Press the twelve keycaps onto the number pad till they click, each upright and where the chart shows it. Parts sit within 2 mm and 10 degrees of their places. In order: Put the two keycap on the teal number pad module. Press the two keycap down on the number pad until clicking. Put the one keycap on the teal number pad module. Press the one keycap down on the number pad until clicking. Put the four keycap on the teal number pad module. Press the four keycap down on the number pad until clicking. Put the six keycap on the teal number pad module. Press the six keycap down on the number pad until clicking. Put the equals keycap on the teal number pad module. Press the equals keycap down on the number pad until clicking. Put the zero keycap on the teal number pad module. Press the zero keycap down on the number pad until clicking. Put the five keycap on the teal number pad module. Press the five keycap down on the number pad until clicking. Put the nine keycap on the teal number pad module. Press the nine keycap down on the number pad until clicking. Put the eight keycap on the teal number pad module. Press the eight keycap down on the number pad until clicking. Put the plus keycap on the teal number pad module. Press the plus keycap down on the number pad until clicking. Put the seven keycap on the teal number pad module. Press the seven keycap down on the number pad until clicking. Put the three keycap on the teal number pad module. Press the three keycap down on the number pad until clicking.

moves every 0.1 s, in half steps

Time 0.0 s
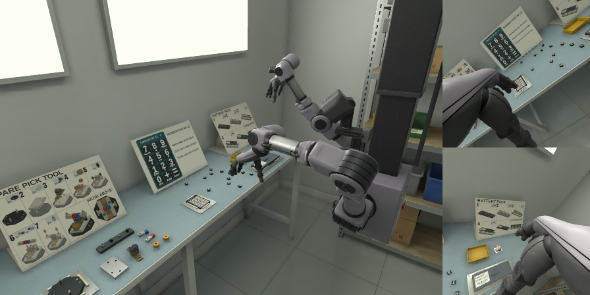C523 R564583611479598499491499600096t515488623i526605624m505606625r484606622l460602603e616601560 L523633488500600500577500436096t515512623i526395624m505394625r484394622l460398603e582585402

hold
B502502503
B506509511
B511519523
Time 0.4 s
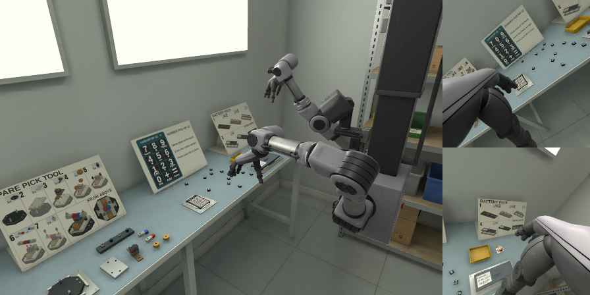C523 R559583609480598499489499599096t515488623i526605624m505606625r484606622l460602603e614601559 L521633485500600500579500438096t515512623i526395624m505394625r484394622l460398603e581585401

B517529536
B522537546
B526544555
B529550562
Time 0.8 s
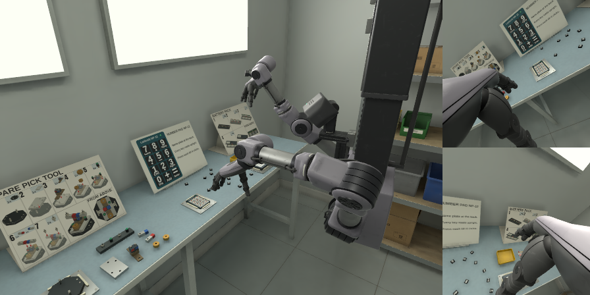C523 R524583587480598496475499597096t515488623i526605624m505606625r484606622l460602603e589601547 L504633459500600500587500450096t515512623i526395624m505394625r484394622l460398603e576585386

B531554567
B533557571
B534560574
B533560573
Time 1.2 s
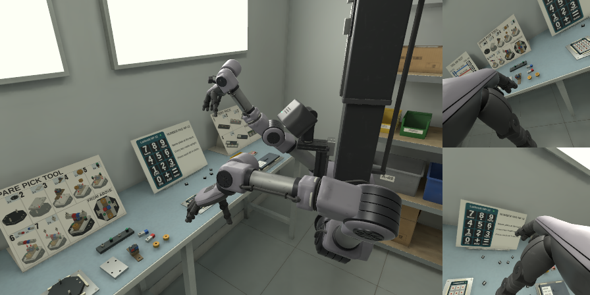C523 R479583546481598491455499589096t515488623i526605624m505606625r484606622l460602603e552601521 L486633417499600500595501469096t515512623i526395624m505394625r484394622l460398603e573585361

B532557570
B531555568
B529550563
B525543553
